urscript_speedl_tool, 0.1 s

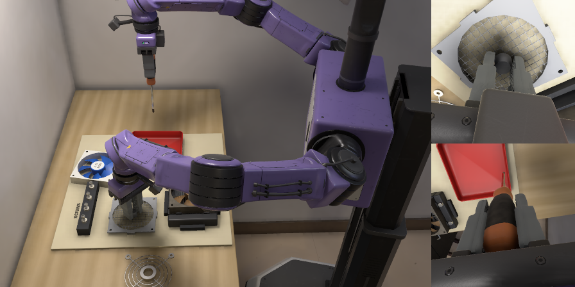R -171 683 1146, 1 100 -1, -4 1 100, 30. L -197 917 824, 0 100 0, 68 0 74, 21. Camera 948, 1 64 77, 100 -2 0

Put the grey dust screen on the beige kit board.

speedl(in_tool([0.000, 0.000, 0.000, 0.00, 0.00, 0.00]), a=5) # right
rq_move(200) # right
speedl(in_tool([0.001, -0.005, 0.004, 0.00, 0.00, 0.00]), a=5) # left
rq_move(158) # left
